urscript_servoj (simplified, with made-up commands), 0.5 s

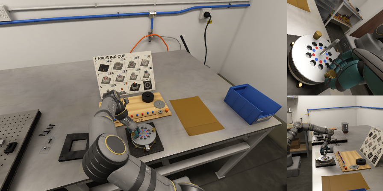R joints 118 -56 115 86 27 99 137, 414 83 72, 0 0 -100, -83 -56 0, 21, tips 13 22 104, 21 55 105, 5 56 105. Torso joints 579. Base. Camera 21 137 660, 73 -21 -65, -27 -96 0
servoj([2.0665, -0.9736, 2.0023, 1.5057, 0.4646, 1.7317, 2.3938])
rq_move(187)
set_thumb([0.013, 0.022, 0.104])
set_index([0.021, 0.055, 0.105])
set_middle([0.005, 0.056, 0.105])
set_torso([0.579])
set_base([0.000, 0.000, 0.0000])

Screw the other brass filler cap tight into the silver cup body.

servoj([1.7693, -0.7874, 1.9813, 1.8044, 0.1345, 1.2660, 1.9194])
rq_move(180)
set_thumb([0.013, 0.021, 0.104])
set_index([0.021, 0.057, 0.105])
set_middle([0.005, 0.057, 0.105])
